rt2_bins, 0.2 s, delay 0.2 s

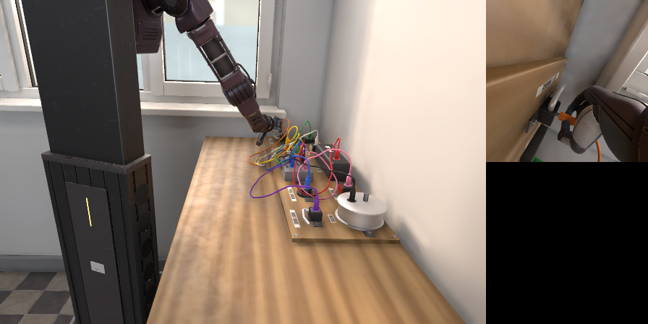R 595 -371 56, 52 -77 -36, 84 54 5, 1, tips 14 29 89, 16 47 91, 5 38 52, -8 37 47, -19 35 42. Base. Camera -738 -605 420, 89 28 -36, 31 -95 3

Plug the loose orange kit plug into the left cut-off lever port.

0 127 127 124 129 126 128 255 128 128 128 128 128 128 128 128 128 128 128 128 128 128 128 128 128 128
